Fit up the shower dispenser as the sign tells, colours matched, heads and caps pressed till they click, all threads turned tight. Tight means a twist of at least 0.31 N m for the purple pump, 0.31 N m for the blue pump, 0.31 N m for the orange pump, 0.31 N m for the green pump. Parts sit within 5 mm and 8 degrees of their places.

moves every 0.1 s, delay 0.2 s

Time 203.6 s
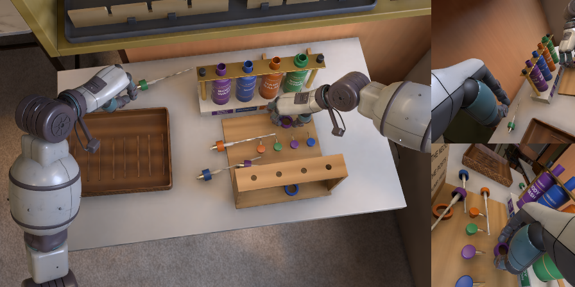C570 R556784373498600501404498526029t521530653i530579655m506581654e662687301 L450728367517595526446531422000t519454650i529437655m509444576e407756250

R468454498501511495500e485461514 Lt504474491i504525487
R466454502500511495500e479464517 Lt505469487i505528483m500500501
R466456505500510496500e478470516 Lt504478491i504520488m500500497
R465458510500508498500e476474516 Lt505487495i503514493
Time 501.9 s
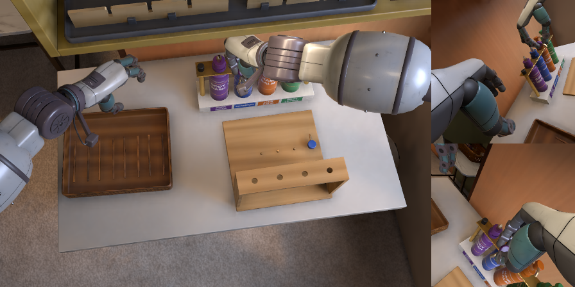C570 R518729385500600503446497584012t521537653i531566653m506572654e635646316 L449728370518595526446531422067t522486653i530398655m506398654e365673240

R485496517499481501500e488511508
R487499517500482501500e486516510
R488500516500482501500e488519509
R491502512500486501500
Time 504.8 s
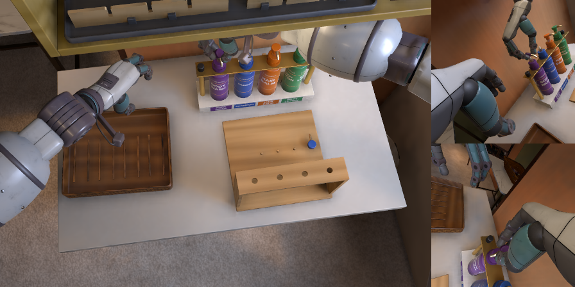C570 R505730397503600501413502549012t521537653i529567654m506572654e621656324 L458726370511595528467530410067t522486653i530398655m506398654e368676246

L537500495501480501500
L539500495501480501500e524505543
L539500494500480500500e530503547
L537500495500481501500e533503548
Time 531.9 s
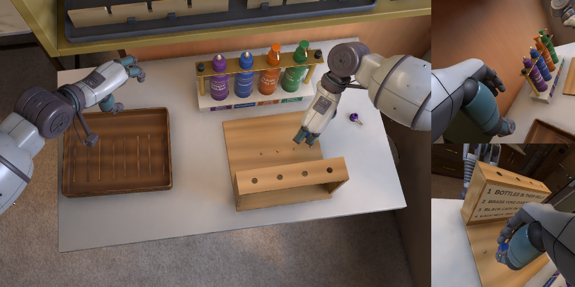C570 R571772359499600498436498423013t521542652i530574654m505576654e656688306 L449728370518595526446531421067t522486653i530398655m506398654e365676240

R491483507501520500500
R490483507501520500500
R490485507500520501500
R491484508500520501500
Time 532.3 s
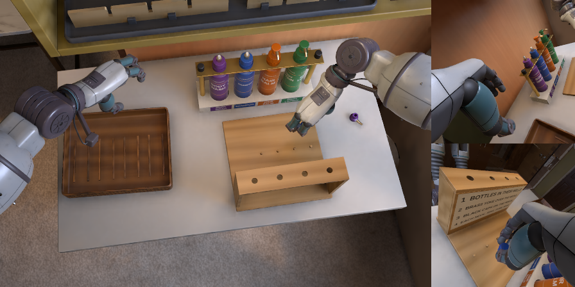C570 R567765363499600499417499444013t522542652i530574654m506576654e659685303 L449728370518595526446531422067t522486653i530398655m506398654e365676240

R490484507501520500500e509490493
R491484507501520500500e509488493
R490483507500520501500e508488494
R490483507500520501500
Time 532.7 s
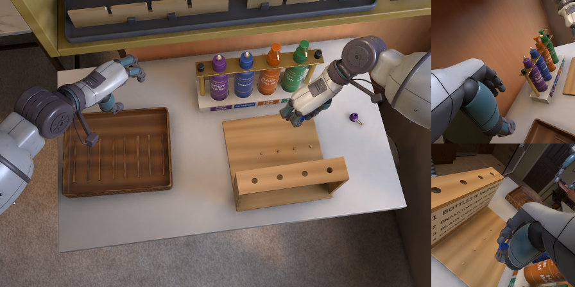C570 R563759366499600499405499469013t522542652i531574654m506576654e663682301 L449728370518595526446531421067t522486653i530398655m506398654e365676240

R490484507501519500500
R490483507501519500500
R490483508501520500500
R489483508500520500500e502483498
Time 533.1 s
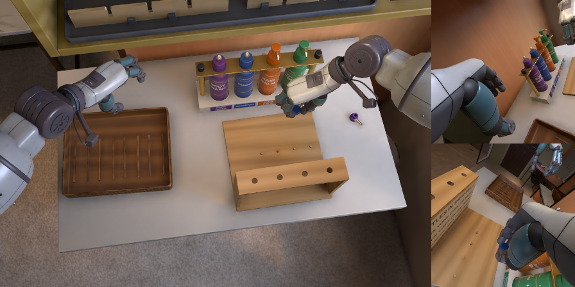C570 R558752369499600500400499500013t522542652i531574654m506576654e666676298 L449728370518595526446531421067t522486653i530398655m506398654e365676240

R487482508501520500500e501481499
R486482509501520501500e498481501
R486483509501520500500
R486482511500520500500
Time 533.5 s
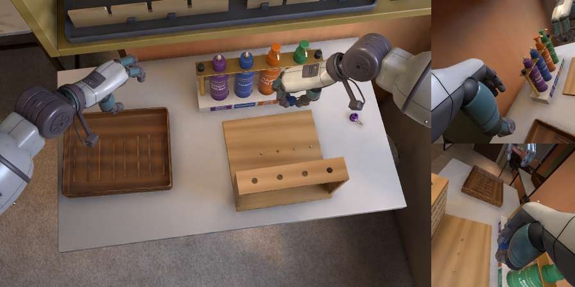C570 R553744372499600500404499528013t522542652i531574654m506576654e666670298 L449728370518595526446531421067t522486653i530398655m506398654e365676240

R484483511500520500500
R483483512501520500500
R482482512501520500500e486481510
R482482512501520500500e484482511
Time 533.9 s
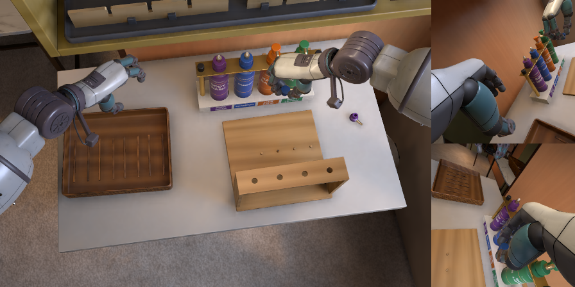C570 R547738377500600500415500553013t522542652i531574654m506576654e662663301 L449728370518595526446531421067t522486653i530398655m506398654e365676240

R482484512501520500500e482483512
R482484513501520500500
R483487514501520500500
R483489514501520500500
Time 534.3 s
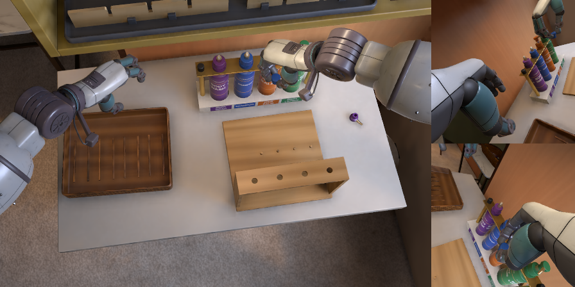C570 R541731381500600501431499572013t522542652i531574654m506576654e657657304 L449728370518595526446531421067t522486653i530398655m506398654e365676240

R484491515501520500500
R485493514501520500500e474491515
R486494515501520500500e472490515
R486495515501520500500
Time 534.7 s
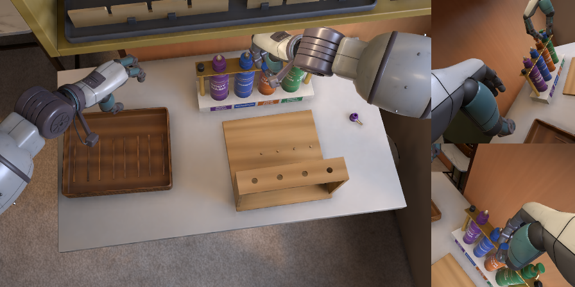C570 R534727388500600501457499590013t522542652i531574654m506576654e646653312 L449728370517595526446531421067t522486653i530398655m506398654e365676240

R487498515500520500500
R488500515500520500500
R488500515501520500500
R489500514501518500500t506532487m500487494e472497512
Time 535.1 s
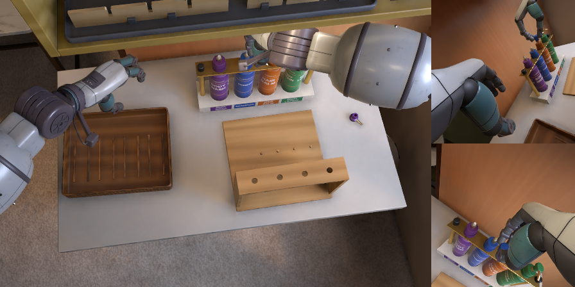C570 R529725393500600502480498598013t522542652i531574654m506576654e637651316 L449728370518595526446531421067t522486653i530398655m506398654e365676240

R491500511501514500500e477496509
R495499507501509500500
R498500503
hold
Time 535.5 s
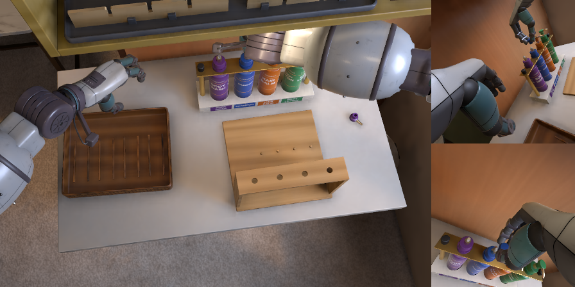C570 R524725399500600502507498600012t523542653i531574654m505575654e625650321 L449728370518595526446531421067t522486653i530398655m506398654e365676240

R500501500500500499500
hold
hold
hold
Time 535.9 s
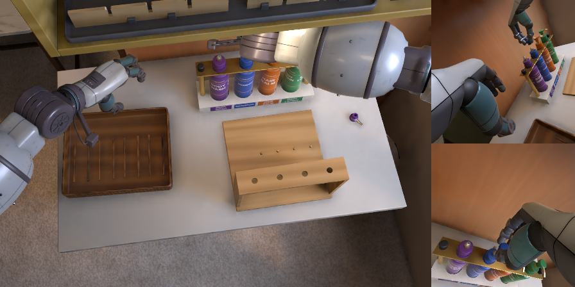C570 R524725400500600503509497600012t523542653i531574654m505575654e625650321 L449728370518595526446531421067t522486653i530398655m506398654e365676240

hold
R500504502499500500500
R499508503498501501500
R499510502498500501500t503532486
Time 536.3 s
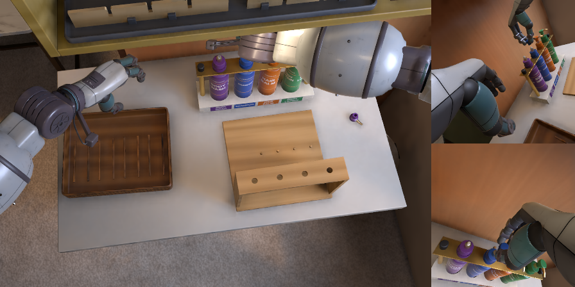C570 R524725400501600503509497600012t523542653i531574654m505575654e624650322 L449728370518595526446531421067t522486653i530398655m506398654e365676240

R499509501499500500500
R500507501
R500506500
R500504500
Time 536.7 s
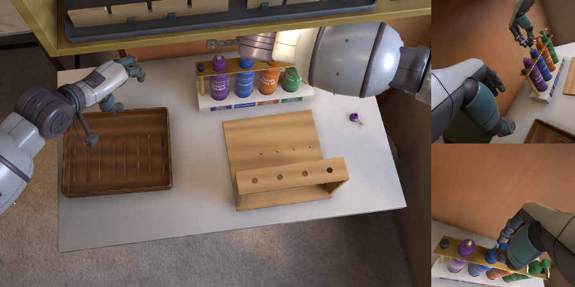C570 R524729400500600500509500600012t523542652i531574654m505575654e623652323 L449728370518595526446531421067t522486653i530398655m506398654e365676240

hold
hold
hold
R500506500
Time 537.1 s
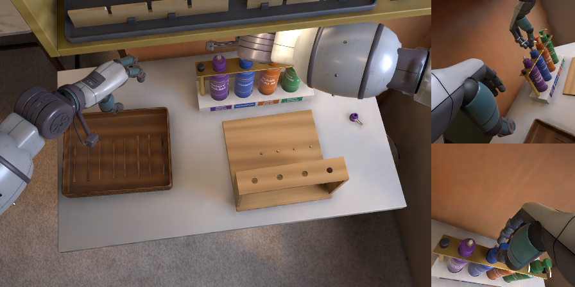C570 R524729400500600501509499600012t523542652i531574654m505575654e623653323 L449728370518595526446531421067t522486653i530398655m506398654e365676240

R500509500
R500512500e499504501
R500515500499500500500e499504501
R501518500e500506501
R501520500t503533486m501490496e498506502
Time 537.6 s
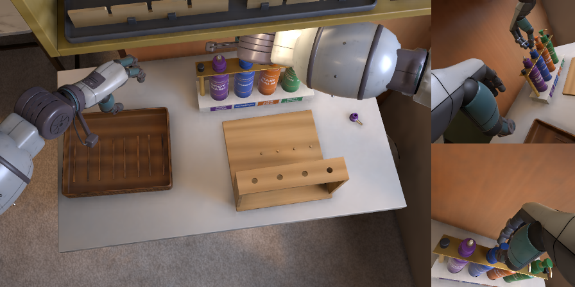C570 R523730400500600501509499600012t523542652i531574654m505575653e623653323 L449728370518595526446531422067t522486653i530398655m506398654e365676240

R501519500e501508501
Re500506501
hold
hold
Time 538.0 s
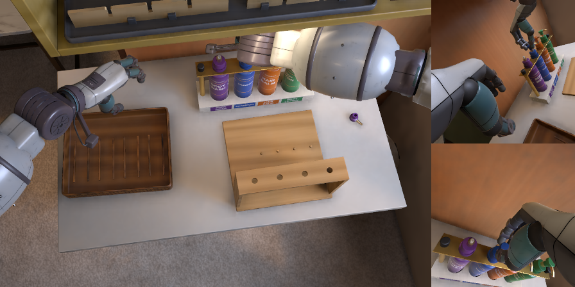C570 R523732400500600501509499600012t522542652i531574654m505575653e623654323 L449728370518595526446531422067t522486653i530398655m506398654e365676240

hold
R501508501
R501502501498501500500
R500502501499509500500
R500502501499518500500
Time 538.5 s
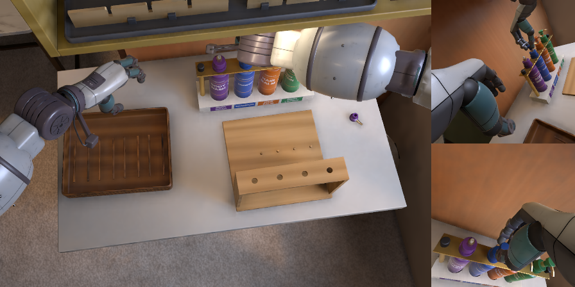C570 R523731400500600501509499600012t522542652i531574654m505576653e623653323 L449728370518595526446531422067t522486653i530398655m506398654e365676240

R499502500500521500500e478498507
R499502500500520500500
R500502500500515499500
R501502500499510499500
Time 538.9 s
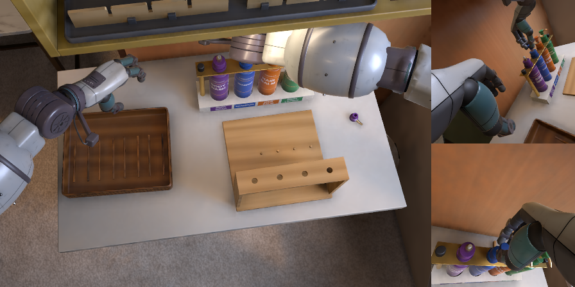C570 R524731401500600500528500596012t521542652i531573654m505576654e618653324 L449728370517595526446531421067t522486653i530398655m506398654e365676240

R500502500499505500500
hold
hold
hold
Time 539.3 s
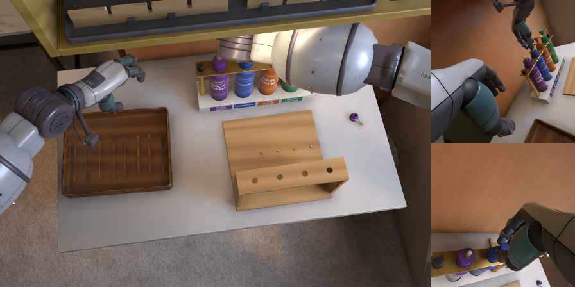C570 R524731401500600500543500590012t521542652i531573654m505576654e614653326 L449728370518595526446531421067t522486653i530398655m506398654e365676240

Rt503517494i499489496m501494498
Rt499500500i500499500m500499500
Rt500499500i500501500m500501500
hold
Rt500501500i500501500m500501500
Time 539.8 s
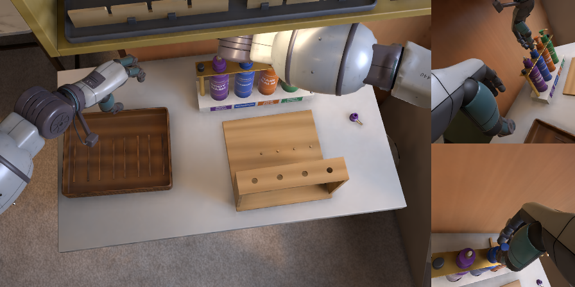C570 R523731401500600500543500590016t521539653i531574654m505577654e614653326 L449728370518595526446531421067t522486653i530398655m506398654e365676240

Rt500500499i500501500m500501500
Rt500496500i500505500m500505500
Rt501492500i499509500m500509500
Ri499510500m500509501
Rt500497501i499505500m500503501
Ri500501500m500499500
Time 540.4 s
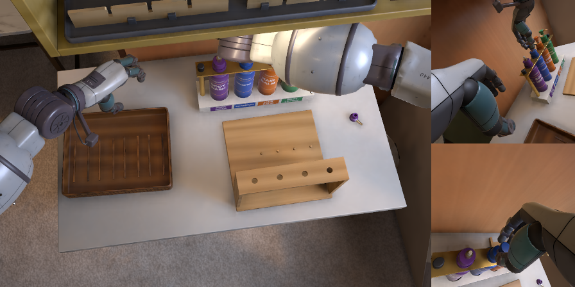C570 R523732401500600500543500590029t521534652i530582654m505584654e614653326 L449728370518595526446531421067t522486653i530398655m506398654e365676240

Ri500498500m500497500
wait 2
R501499500
R501495500
R500489500e498491499
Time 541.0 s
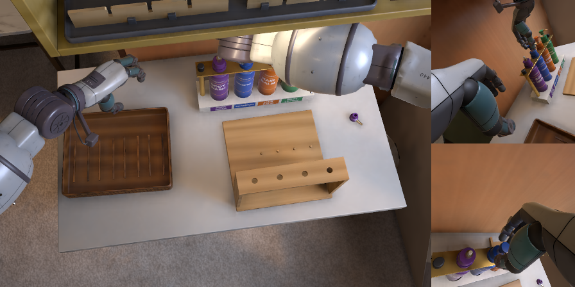C570 R523732401500600500543500590031t521532653i530584654m505584654e614653326 L449728370518595526446531421067t522486653i530398655m506398654e365676240

R500484500
R500483500
R500488499
R500492500
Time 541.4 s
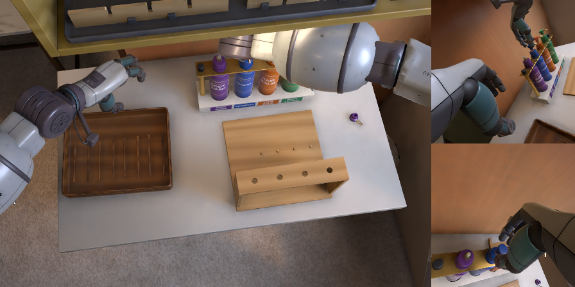C570 R524727401500600500543500590031t521532653i530584654m505584654e614650325 L449728370518595526446531421067t522486653i530398655m506398654e365676240

hold
hold
hold
R500499500i500501500
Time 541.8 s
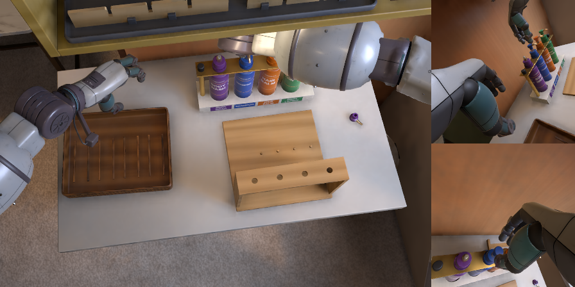C570 R524724401500600500543500590031t521532653i530584654m505584654e614649325 L449728370518595526446531421067t522486653i530398655m506398654e365676240

Rt500495501i499507502m501495497
Rt500481502i497522503m501480483
Rt500466501i494533501m502471460
Rt500462497i493532497m502478449
Rt501473496i495523495m502493461
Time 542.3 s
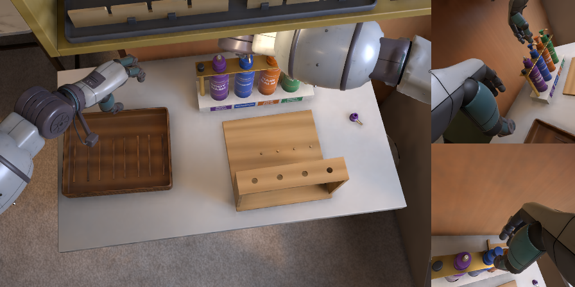C570 R524724401500600500543500590044t521520655i528600657m506569642e614649325 L449728370518595526446531421067t522486653i530398655m506398654e365676240

Rm501500481
hold
Rm500500498
hold
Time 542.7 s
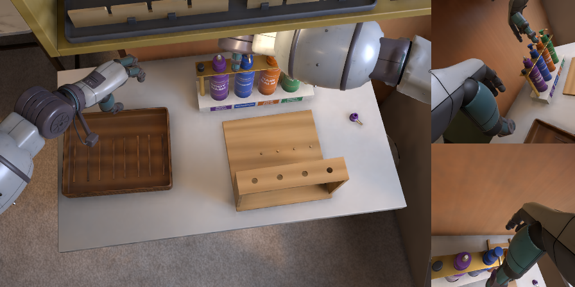C570 R524724401500600500543500590084t522487652i522629653m509554595e614649325 L449728370518595526446531421067t522486653i530398655m506398654e365676240

Rm500500499
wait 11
R507500498502501501500t500508502i500490502
R517499496504501503500t500512502i500487502
R534498492508502507500t500514501i500486501e545502485
R548498489511503511500t499512500i499489500e562503476
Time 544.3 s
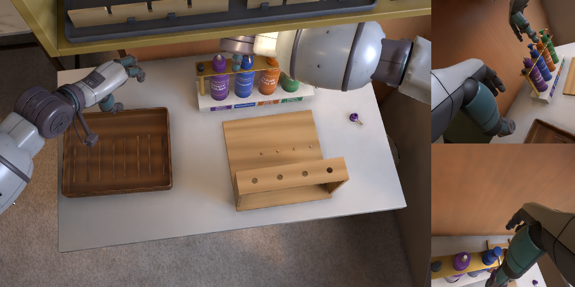C570 R525724400499600502544499590078t522490653i522623654m509554593e615649324 L449728370518595526446531421067t522486653i530398655m506398654e365676240

R557499485512504513500t499509499i499490500
R558500482511504515500t500509500i500490500
R556506479510504515500t500510500i500489500e572523458
R554512478509504515500t500511500i500489500e567523454
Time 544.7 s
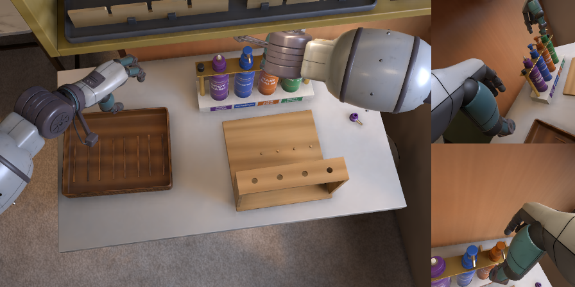C570 R546723395482597519549492587052t521507653i521606655m509554593e645653312 L449728370518595526446531422067t522486653i530398655m506398654e365676240

R550520481507503513500t500510500i501489500e556525456
R547529484506502510500t500510500i501489500e548527458
R544537487504502508500t500510500i501489500e539527462
R541540489503502507500t500509500i500495500e532525465
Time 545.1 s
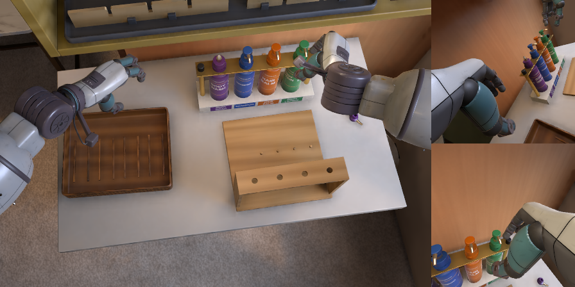C570 R564728389468590529554492584035t521519653i522593655m509554593e665660298 L449728370518595526446531422067t522486653i530398655m506398654e365676240

R539542490503501507500t500510500i500496500e528524466
R539543489503501506500t500501499i500496499e526522466
R540541489503502506500t501512497i502484497m500500497e524520466
R540540489503502507500t500501500i500499500m499500500e521517467
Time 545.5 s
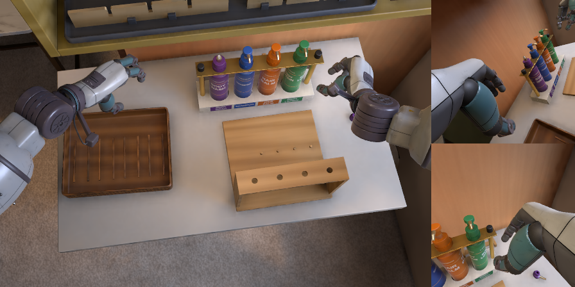C570 R582746384459584535556493582018t521530653i523585654m509554593e681672280 L449728370518595526446531421067t522486653i530398655m506398654e365676240

R540541490503501507500t500501501i500503501m500500501
R540541490503501507500t500503500i500498500m500500501
R540542489503502506500t502517495i503482495m500500496
R539541489503502506500t500502500i500499500m500500501
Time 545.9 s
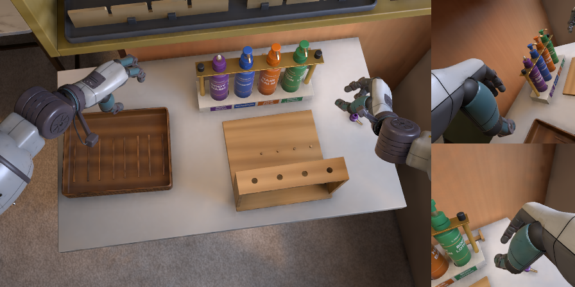C570 R598762380452579539559496581013t522534653i523580654m508554593e689679267 L449728370518595526446531421067t522486653i530398655m506398654e365676240

R538540490503502506500t499494502i498510502m500500502
R535537491503501506500i498513503m500500502
R527529492502501505500e504505489
R518518495
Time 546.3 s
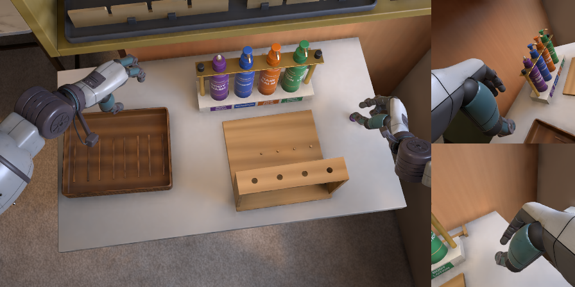C570 R613778376447573543561497579012t521535653i523581654m508554593e693685258 L449728370518595526446531421067t522486653i530398655m506398654e365676240

R508508498501501501500
R503504499
hold
R500499501500500500500
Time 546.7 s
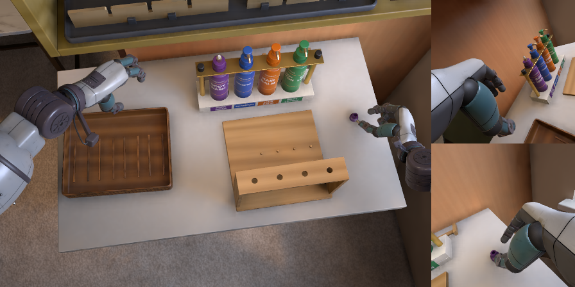C570 R617783374445571544561498579014t521534653i523582655m508554593e694685256 L449728370518595526446531421067t522486653i530398655m506398654e365676240

hold
hold
R496505503
R492509506
R489514509
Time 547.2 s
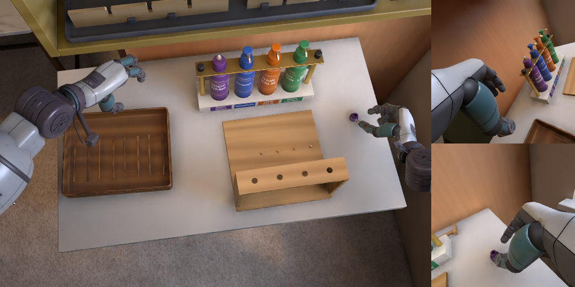C570 R617783375445571545562498579014t521533653i523582655m508554593e693686257 L449728370518595526446531422067t522486653i530398655m506398654e365676240

R488515510
R489513508
R492509506
R497505502
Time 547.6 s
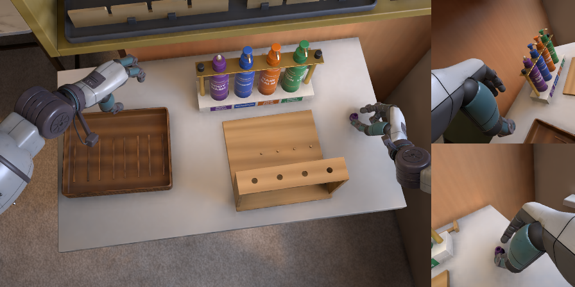C570 R612789378445571544561498579014t521533653i523582655m508554593e690689263 L449728370517595526446531421067t522486653i530398655m506398654e365676240

hold
hold
R500500500
hold
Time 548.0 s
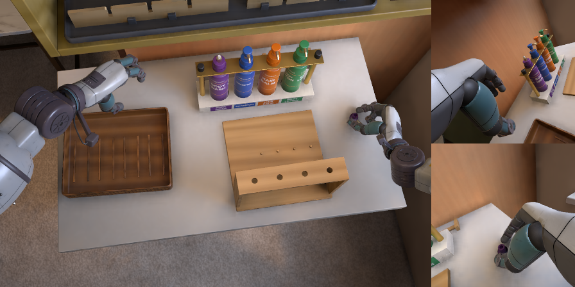C570 R612790379445571545562498579014t521533653i523582655m508554593e689690265 L449728370518595526446531421067t522486653i530398655m506398654e365676240

Rt500505500i500497500
Rt500506500i500496500
Rt500506500i500496500
Rt500505500i500496500
Rt500505500i500496500
Rt500505500i501495500
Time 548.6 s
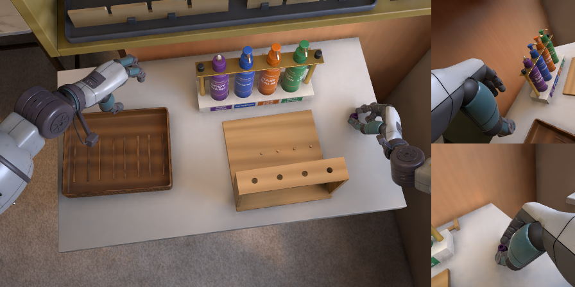C570 R612790379445571545561498579006t521540653i523579655m508554593e689690265 L449728370518595526446531421067t522486653i530398655m506398654e365676240

Rt500501500i500499500
Rt501505498i501495498m500500499
Rt501510496i501490497m500500496
Rt501515495i502487496
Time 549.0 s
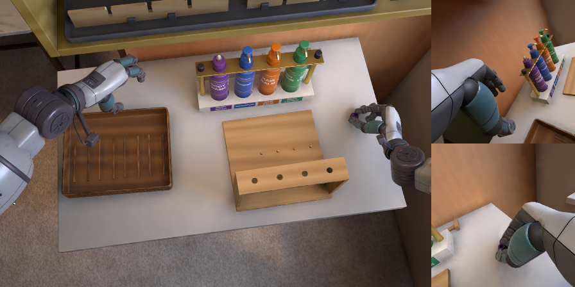C570 R612790379445571545561498579002t521542654i524576655m508554593e689690265 L449728370518595526446531421067t522486653i530398655m506398654e365676240

Rt501511496i502490497m500500496
Rt501506499i501495499m500500496
Rm500500496
Rm500500496
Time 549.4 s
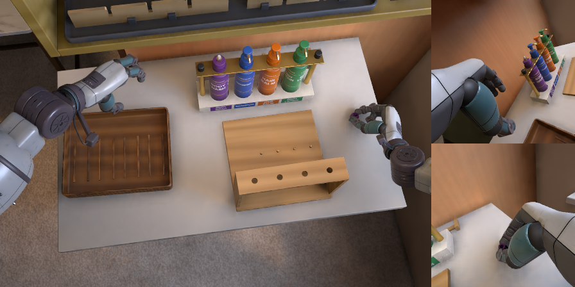C570 R612790379445571545561498579000t521544653i524574654m508554588e689690265 L449728370518595526446531421067t522486653i530398655m506398654e365676240

Rt501507498i501493498m500500496
R500499500
R500494500t501508498m500500496
R500486500
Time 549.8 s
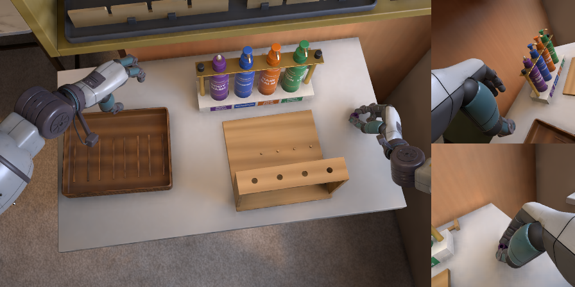C570 R612790379445571545561498579001t521544653i524575655m509555583e689690264 L449728370518595526446531421067t522486653i530398655m506398654e365676240

R500475500
R500469500499499499500m500501499
R498472501498497493500
R495481502496495487500
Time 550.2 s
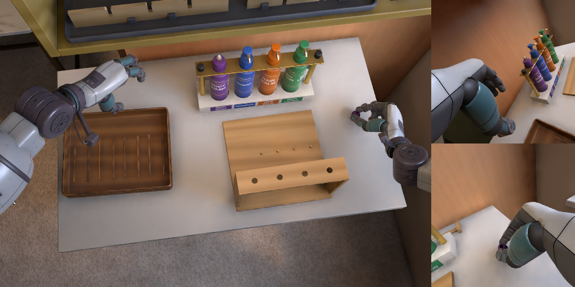C570 R612785379445571545561498579001t521544653i524575655m509555580e690688263 L449728370518595526446531421067t522486653i530398655m506398654e365676240

R493490503495493483500
R492496503495492482500i501492498
R492498502495492482500i501493498
R493498501495493482500t502507498e491489519
